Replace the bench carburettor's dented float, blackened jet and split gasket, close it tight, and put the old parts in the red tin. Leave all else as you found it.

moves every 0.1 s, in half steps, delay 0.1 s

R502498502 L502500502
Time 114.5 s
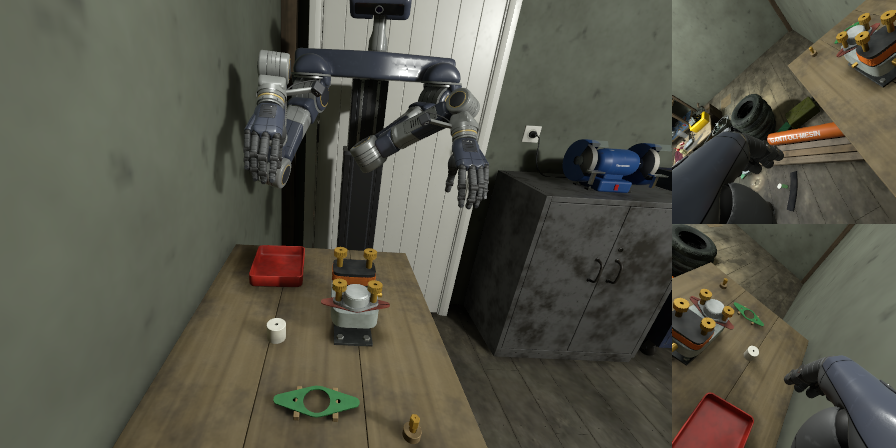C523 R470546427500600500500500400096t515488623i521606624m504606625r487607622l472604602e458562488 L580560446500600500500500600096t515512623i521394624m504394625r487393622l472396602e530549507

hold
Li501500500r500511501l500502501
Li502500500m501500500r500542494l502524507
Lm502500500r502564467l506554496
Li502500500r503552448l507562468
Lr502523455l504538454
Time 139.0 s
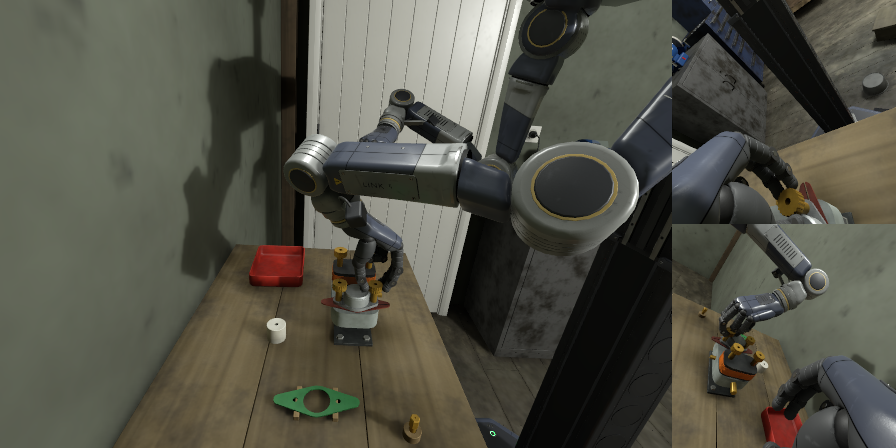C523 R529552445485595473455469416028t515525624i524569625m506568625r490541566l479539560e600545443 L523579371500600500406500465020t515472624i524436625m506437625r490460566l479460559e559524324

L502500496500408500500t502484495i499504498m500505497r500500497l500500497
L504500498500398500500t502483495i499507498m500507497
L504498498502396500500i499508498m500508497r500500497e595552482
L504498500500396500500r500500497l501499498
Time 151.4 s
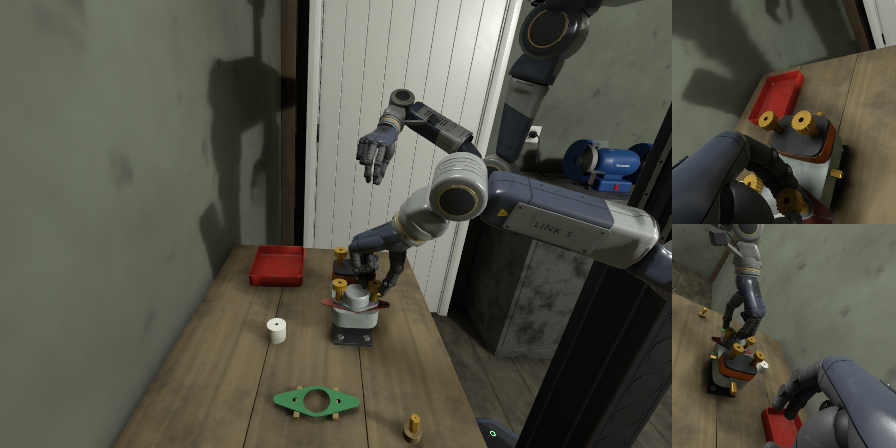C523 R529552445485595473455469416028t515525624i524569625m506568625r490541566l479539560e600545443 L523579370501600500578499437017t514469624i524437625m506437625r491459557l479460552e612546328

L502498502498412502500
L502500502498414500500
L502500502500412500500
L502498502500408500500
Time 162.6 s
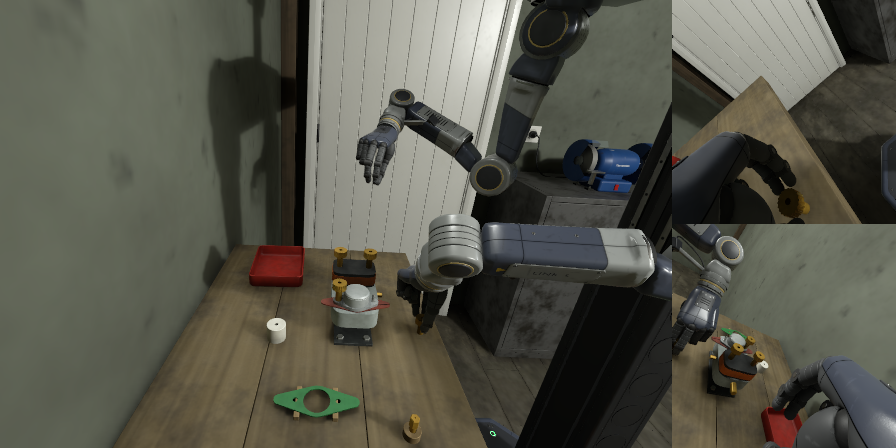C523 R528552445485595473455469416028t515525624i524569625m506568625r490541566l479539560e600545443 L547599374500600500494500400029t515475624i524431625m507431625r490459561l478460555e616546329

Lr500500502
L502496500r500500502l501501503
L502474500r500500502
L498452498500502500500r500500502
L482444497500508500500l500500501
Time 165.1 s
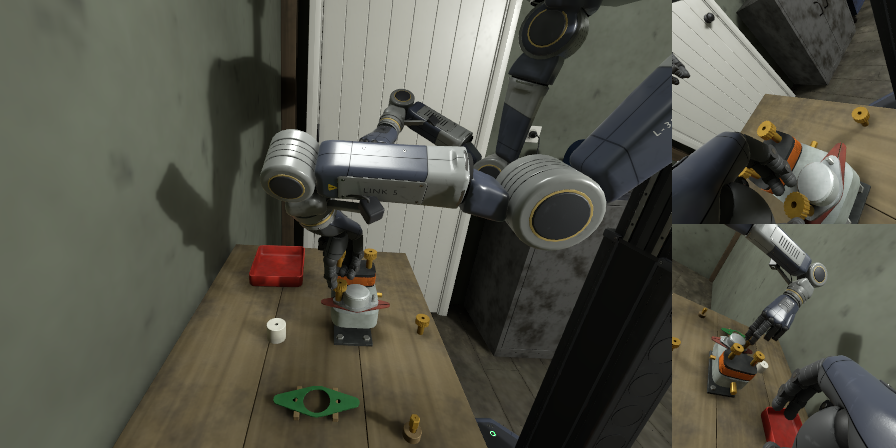C523 R528552445485595473455469416028t515525624i524569625m506568625r490541566l479539560e600545443 L507577371500600500445500417025t515474624i524433625m507433625r490460566l478461560e564528340

L502512498t500498500i500505500m500505500
L502504498500496500500t501496499i499502500m499502499
L502502500500476500500t502487496i499505498m499506497r500499498l501499498
L502502498500452500500t502479493i498509497m499509496r500500497
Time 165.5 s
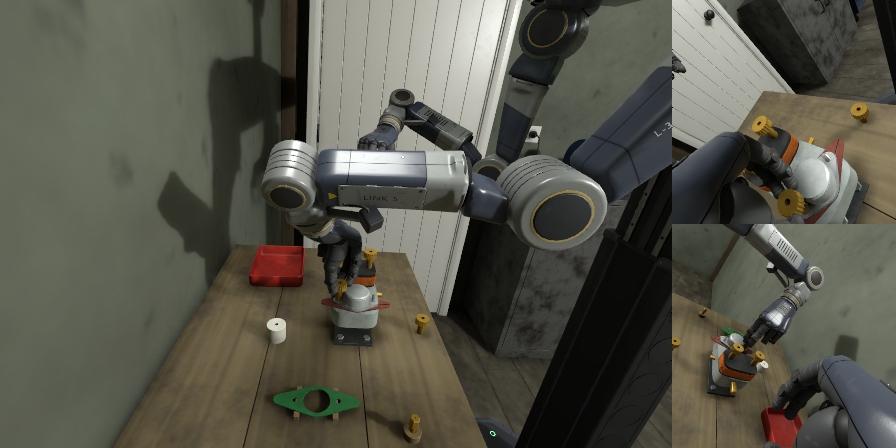C523 R529552445485595473455469416028t515525624i524569625m506568625r490541566l479539560e600545443 L507579371500600500448500415020t515471624i524436626m506436625r490460566l478461560e564528340

L504500498500426500500t503478492i498510496m500509496l501499497
L506500500500406500500i498511497m500510497r500500497
L506498500500398502500r500500497l500500498
L506498500500396502500m500509496l500500498
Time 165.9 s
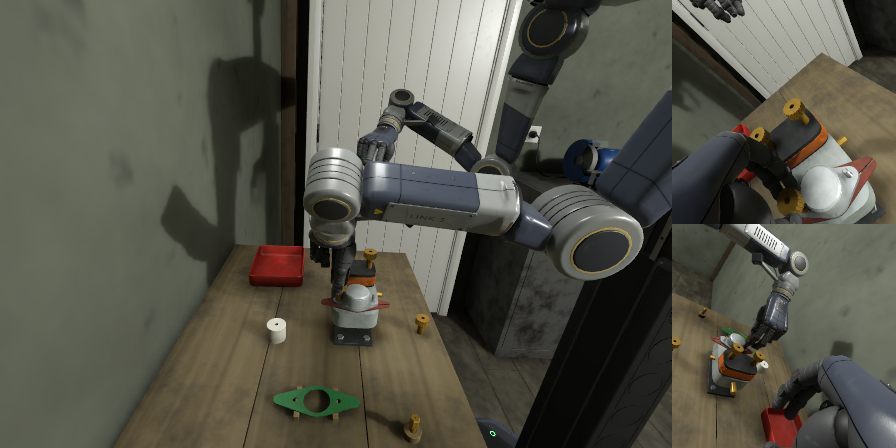C523 R528552445485595473455469416028t515525624i524569625m506568625r490541566l479539560e600545443 L507580370500600500505500400017t514469623i524436625m506438625r490460562l479460556e577537340

L504500502500396500500i498512496r500500497l500500498
L504500502500396500500
L504500502500400500500r500499497l500499498e570514496
L504500502500404500500e555508508
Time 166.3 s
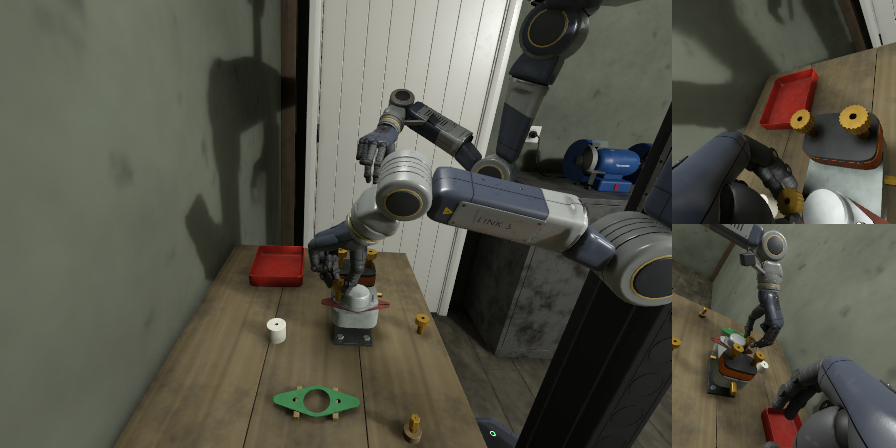C523 R529552445485595473455469416028t515525624i524569625m506568625r490541566l479539560e600545443 L507580370500600500574500433017t513469623i524437625m507438625r490460559l479460554e597544338

L504498502500406502500e538502519
L502498502500406502500r500499498l500499498e523496536
L502500504500402500500
L502500504498398500500e489486563
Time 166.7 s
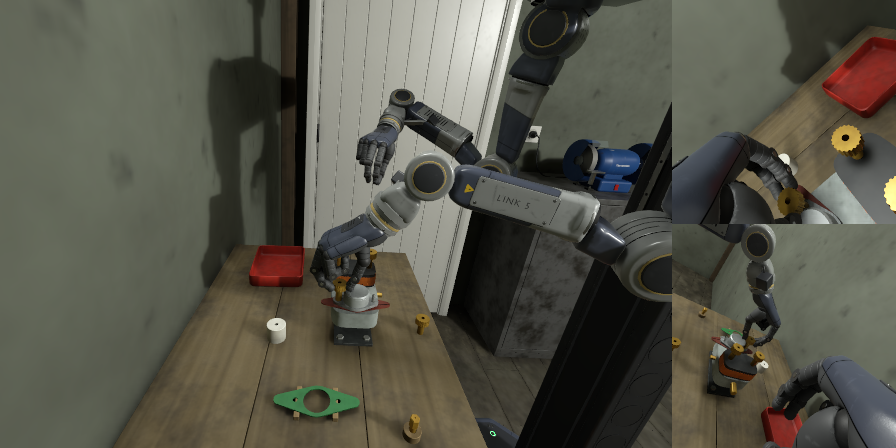C523 R529552445485595473455469416028t515525624i524569625m506568625r490541566l479539560e600545443 L507580370500600501600500497017t514469623i524437625m507438624r490459557l478459552e606545342

L502498504498396500500t505479493r500498499
L502498504500394498500
L500500502500394498500
L500498502498396500500
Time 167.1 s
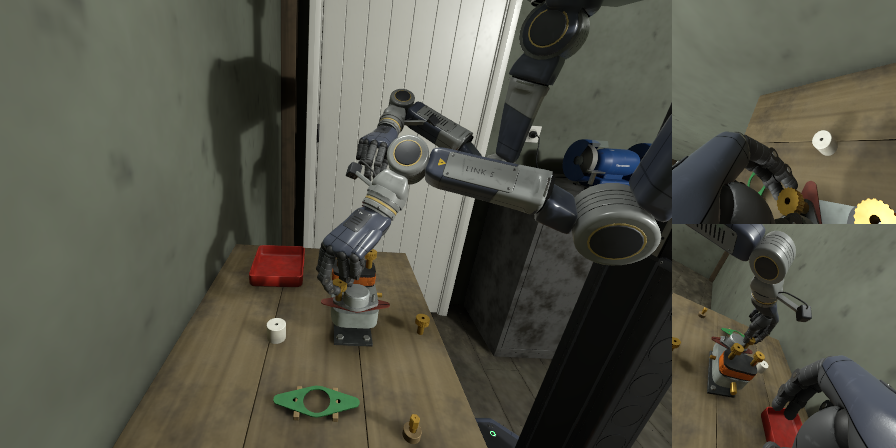C523 R529552445485595473455469416028t515525624i524569625m506568625r490541566l479539560e600545443 L508580371500600501572499569017t514469624i524437625m507438624r490457556l478458551e602540357

L500498502498396500500
L500498502500394498500
L500498502500394498500
L498498500500396498500t505480493m499508497
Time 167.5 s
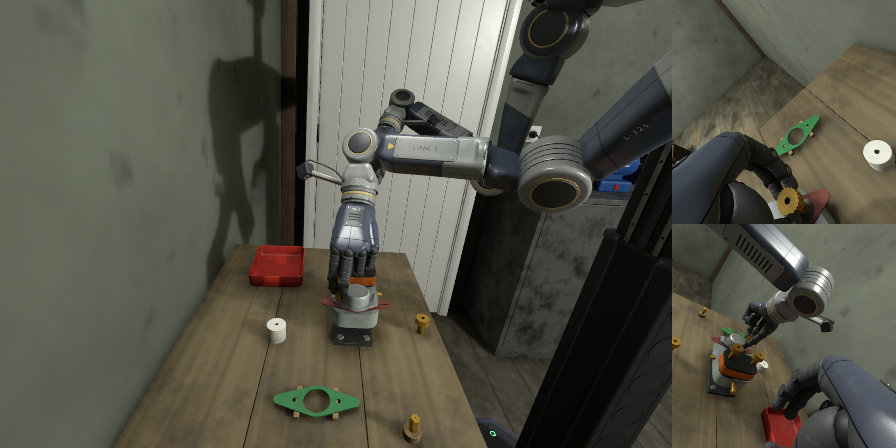C523 R529552445485595473455469416028t515525624i524569625m506568625r490541566l479539560e600545443 L508580371499600500502500600017t514469624i524437625m507438624r490457556l478458551e586528373

L500498500500422500500t503490498i499505499m500504499
L500496500500462500500t501500500i500499500m501500500
Lt500502500i500498500m501499500
Lt500503500i500497500m500498500
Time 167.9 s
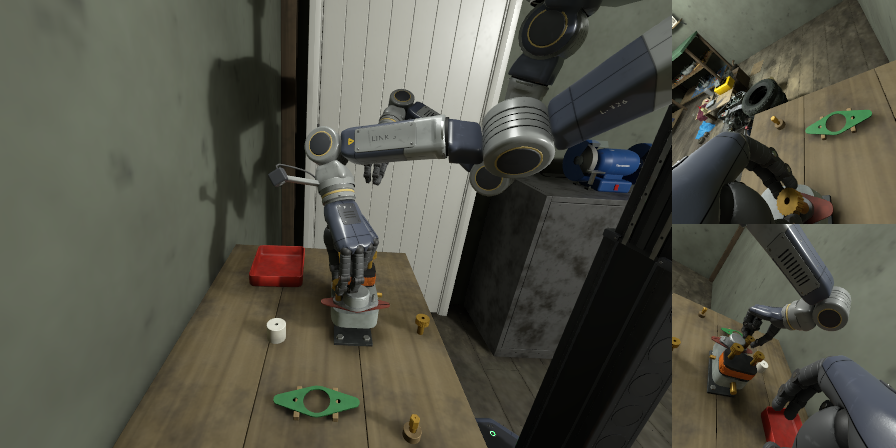C523 R528552445485595473455469416028t515525624i524569625m506568625r490541566l479539560e600545443 L507580371499600500457500590020t513470624i524435625m507436625r490457556l478458551e570515375

Lt501503500i500497500m500497500
hold
Lm500498499
Lt500501500
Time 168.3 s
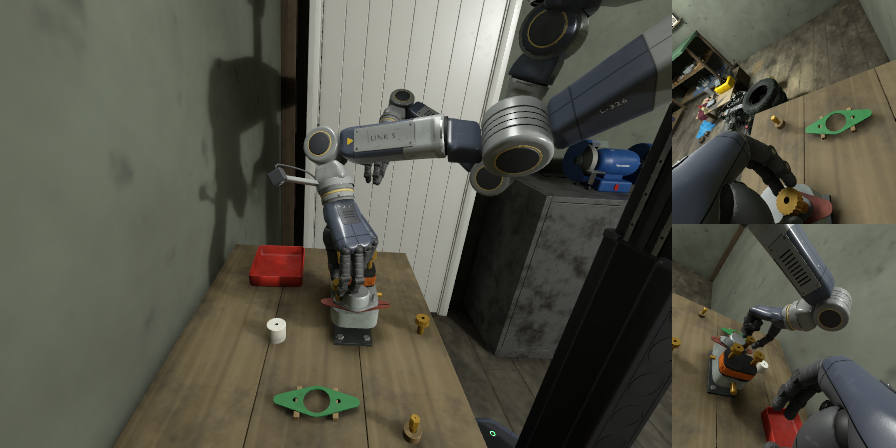C523 R528552445485595473455469416028t515525624i524569625m506568625r490541566l479539560e600545443 L507580371500600500457500590026t514473624i524432625m507433625r490457556l478458551e569515375

hold
L504498496m500501500
hold
Lt501501500m500499501r500501502l500500503
Lr500502506l500501504
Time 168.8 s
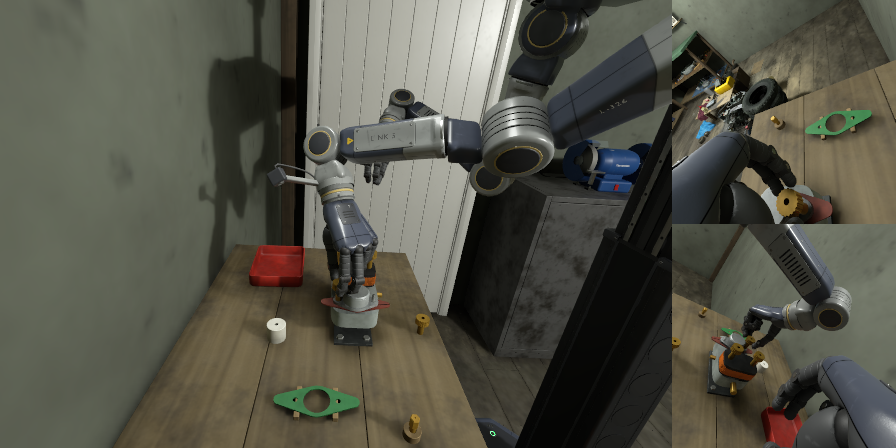C523 R529552445485595473455469416028t515525624i524569625m506568625r490541566l479539560e600545443 L507579371500600500457500590026t514474624i524432625m507433624r490457556l478458551e570515375

Li500499500r500502504l501503504
L504498498500510500500r500502506l501502505
L504500498500548500500r500501505l500500503e547530508
L504500498500584500500t500500501l500500503
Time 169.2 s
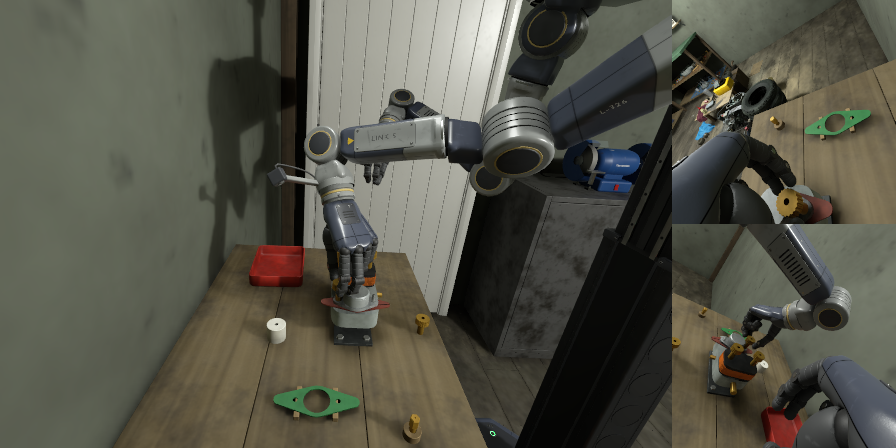C523 R528552445485595473455469416028t515525624i524569625m506568625r490541566l479539560e600545443 L507579371500600500460500592028t514475624i524431625m507432625r490459561l478461556e570516375

L506498500500600500500
L504498500500604500500r500500501
L502498498500606500500l501500501
L502498496500606500500
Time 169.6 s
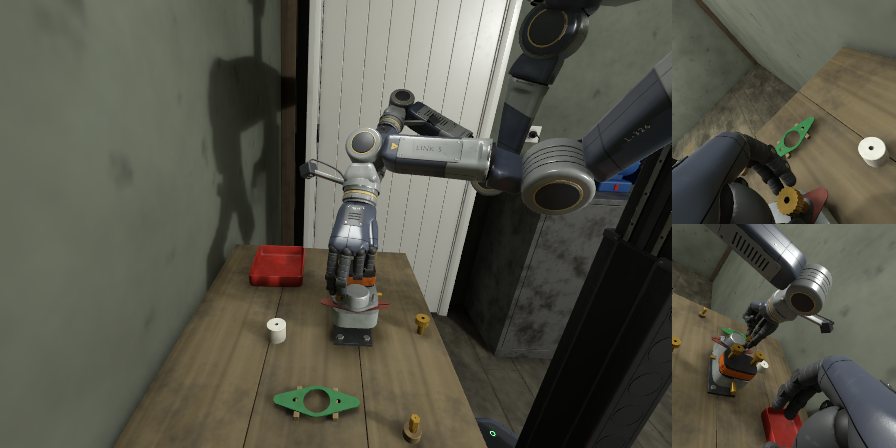C523 R529552445485595473455469416028t515525624i524569625m506568625r490541566l479539560e600545443 L508580371500600500528500596029t514475625i524431625m507432625r490460565l478461559e590530371

L502500496500604500500e560550423
L502500498500604500500
L502498498500604500500
L504498498500602500500
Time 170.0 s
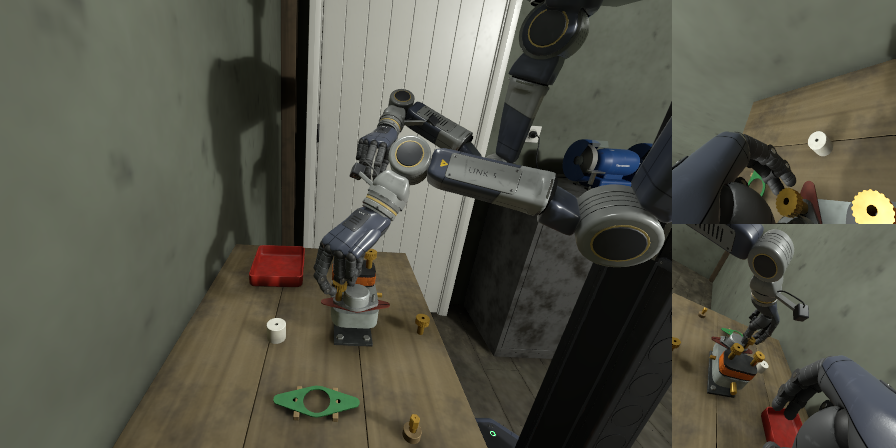C523 R528552445485595473455469416028t515525624i524569625m506568625r490541566l479539560e600545443 L507580371501600500588500547029t514475625i524431625m507432625r490460566l479461559e603542354

L502498496502598502500
L500500496502596500500e490508457
L502500496500596500500e471504466
L502502496500594500500e458498479
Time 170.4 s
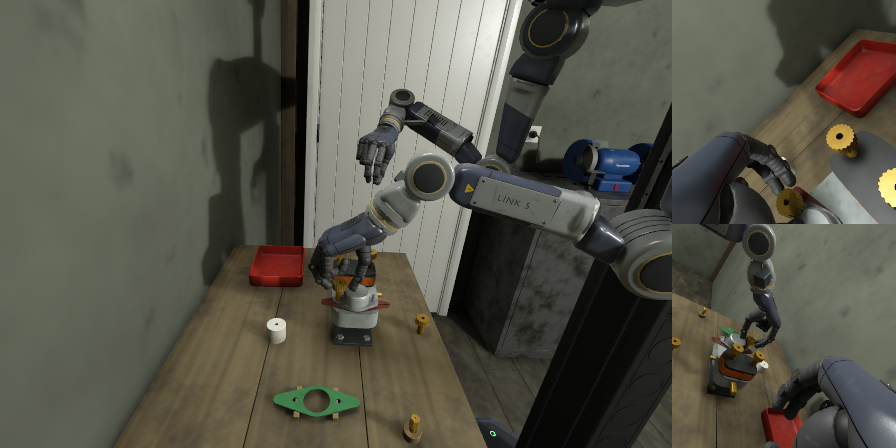C523 R529552445485595473455469416028t515525624i524569625m506568625r490541566l479539560e600545443 L507579371500600500596500474029t514475625i524431625m507432625r490460566l479461559e605545342

L500500498502598500500
L500500496502602498500
L500498498500604500500
L500498498500604500500
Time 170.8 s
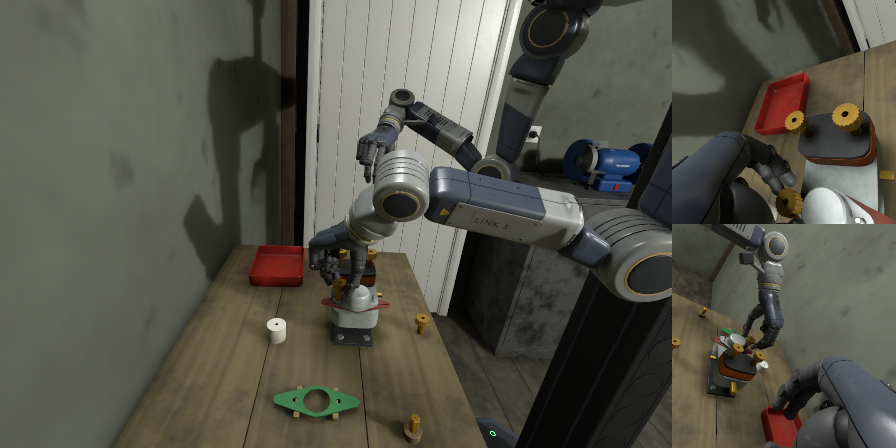C523 R529552445485595473455469416028t515525624i524569625m506568625r490541566l479539560e600545443 L508580371500600500554500416029t514475625i524431625m507432625r490460566l479461559e594543340

L502498498500604500500
L502496498500604500500t501497500i500502500m500501500
L502496496500590500500t501494500i500505500m500505500
L502498496500570500500t500494500
